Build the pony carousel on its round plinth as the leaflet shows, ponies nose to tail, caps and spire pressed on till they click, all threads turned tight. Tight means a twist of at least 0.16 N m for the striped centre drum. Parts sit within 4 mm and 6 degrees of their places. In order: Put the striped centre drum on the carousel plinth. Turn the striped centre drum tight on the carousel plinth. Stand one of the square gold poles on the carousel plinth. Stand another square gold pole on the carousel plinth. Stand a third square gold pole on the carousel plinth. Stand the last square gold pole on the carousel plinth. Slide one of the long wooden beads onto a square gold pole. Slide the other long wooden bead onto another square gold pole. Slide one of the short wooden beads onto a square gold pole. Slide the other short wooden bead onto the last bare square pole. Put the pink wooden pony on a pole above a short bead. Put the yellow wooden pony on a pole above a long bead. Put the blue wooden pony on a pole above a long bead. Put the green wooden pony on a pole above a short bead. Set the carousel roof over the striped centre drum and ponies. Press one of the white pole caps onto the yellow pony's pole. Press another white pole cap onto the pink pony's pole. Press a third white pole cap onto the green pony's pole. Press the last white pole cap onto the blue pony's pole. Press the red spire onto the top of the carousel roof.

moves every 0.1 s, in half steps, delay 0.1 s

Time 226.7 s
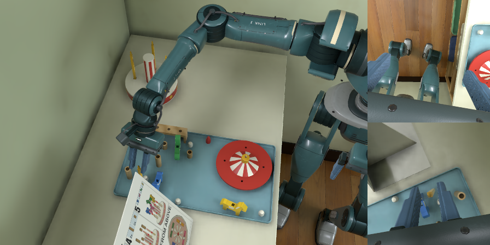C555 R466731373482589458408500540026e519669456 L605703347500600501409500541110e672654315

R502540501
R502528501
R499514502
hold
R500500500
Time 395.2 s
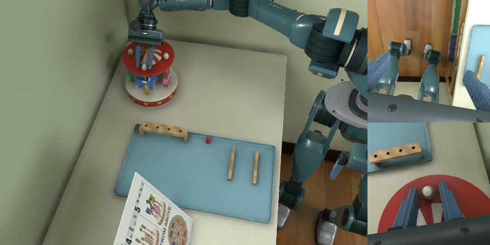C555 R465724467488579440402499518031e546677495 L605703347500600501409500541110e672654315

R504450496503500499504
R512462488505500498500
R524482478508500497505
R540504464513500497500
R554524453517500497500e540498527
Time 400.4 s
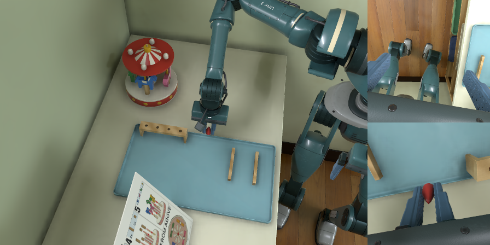C555 R519753421500600500403501522017e536665486 L605703347500600501409500541110e672654315

R448446564502522501500
R438438576502526501500e551494545
R431434584500528500500e547500537
R430432586500530500500e538496528
R430432588502530501500e527492518
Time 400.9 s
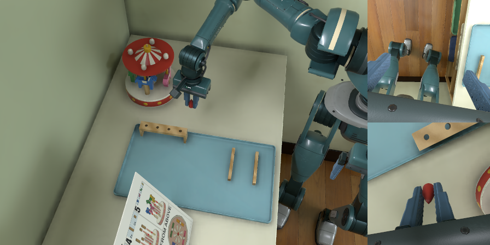C555 R504737440501600499410501543017e548663497 L605703347500600501409500541110e672654315

R430430588502530501500e517494511
R430432586500530500500e504494502
R430432588500530500500e494490495
R429434590502530501500e485494490
R430434586502530501500
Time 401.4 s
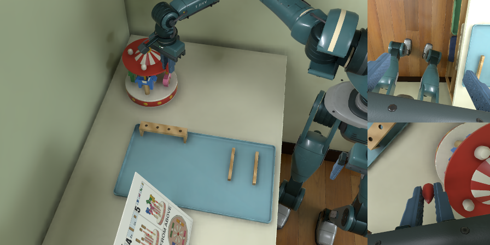C555 R485719464501600498425502566017e552661499 L605703347500600501409500541110e672654315

R432438582502528501500
R439452573502524501500
R451464558502520501500
R468488538502514501500
R483508521
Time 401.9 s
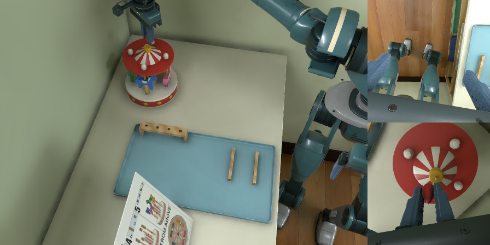C555 R470706483501600497442503581017e544658493 L605703347500600501409500541110e672653315

R492512507502502501500
hold
R500500500
hold
hold
R500506500
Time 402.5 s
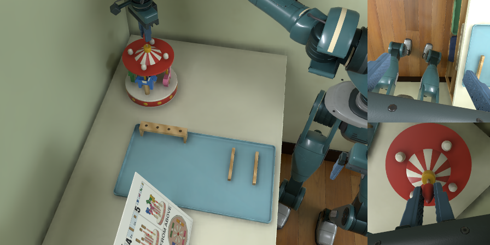C555 R468707484501600498443502582017e542658492 L605703347500600501409500541110e672653315

R500510500
R501512498
R501510498
R500510500
R500512500e502510501
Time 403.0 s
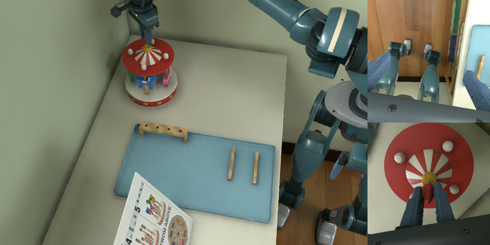C555 R468710484501600498443502582017e542659492 L605703347500600501409500541110e672653315

R500512500
R500510500
R500510500
R500512500
R500512500
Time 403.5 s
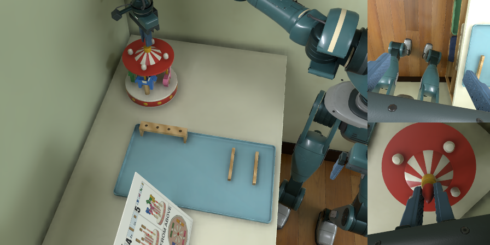C555 R468713484501600498444502583017e542660492 L605703347500600501409500541110e672654315

R500510500
R500512500
R500512500
R501510498
R500514500
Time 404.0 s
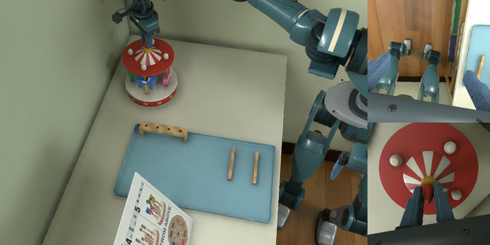C555 R468715484501600498444502583017e542661492 L605703347500600501409500541110e672654315

R498520499
R497524501
R499524502
R497502501
hold
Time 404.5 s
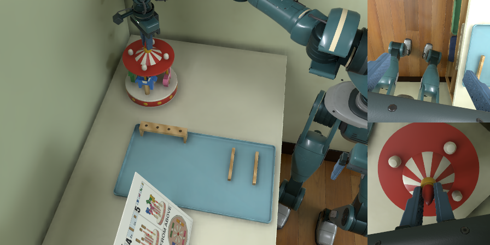C555 R468716484500600498444502583017e543661492 L605703346500600501409500541110e672654315

hold
hold
hold
R500500500
R502500501500500500514
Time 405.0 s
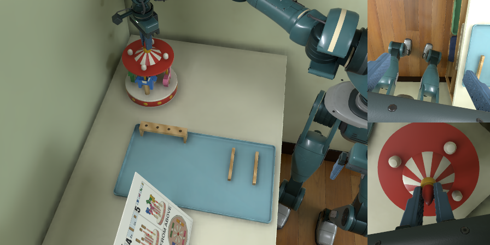C555 R468716484501600498444502583017e542661492 L605703347500600501409500541110e672654315

hold
hold
hold
R498496499500500500505
R498480499
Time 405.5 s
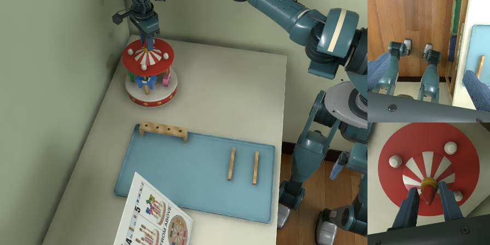C555 R468716484501600498444502583035e543661492 L605703347500600501409500541110e672654315

R501460498500500500513
R500442496
R500436491500500500517
R499444484
R499454479501500498517
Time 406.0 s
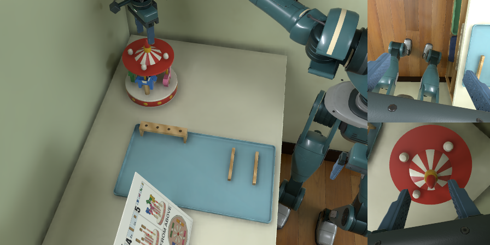C555 R468703482500600498443502582061e542658491 L605703347500600501409500541110e672654315

R496460476e488496488
R497466474500500500517
R497468474
R498466477500500500517e496484489
R499466475e493476487
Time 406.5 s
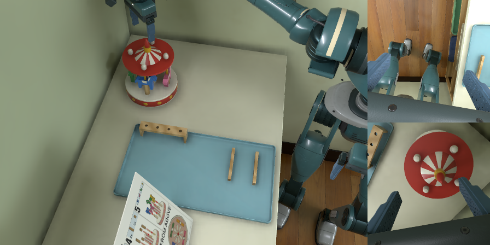C555 R468693476501600498443502582092e540655489 L605703347500600501409500541110e672653315

R499466475500500500514e493474487
R498470477e499468488
R497476483e499472488
R498486490
hold
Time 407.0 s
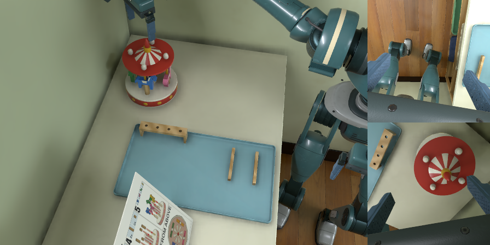C555 R467685471501600498443502582110e539648485 L605703347500600501409500541110e672654315

hold
hold
hold
hold
hold
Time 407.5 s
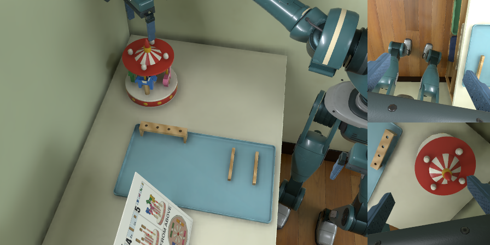C555 R467685471501600498443502582110e538648485 L605703347500600501409500541110e672654315

hold
hold
hold
hold
hold
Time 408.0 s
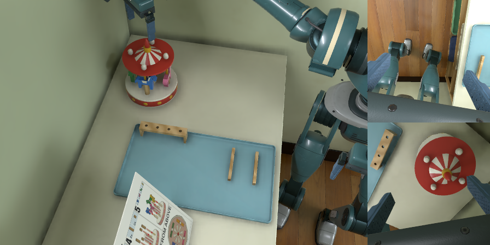C555 R467685471501600498443502582110e538648485 L605703347500600501409500541110e672654315

done
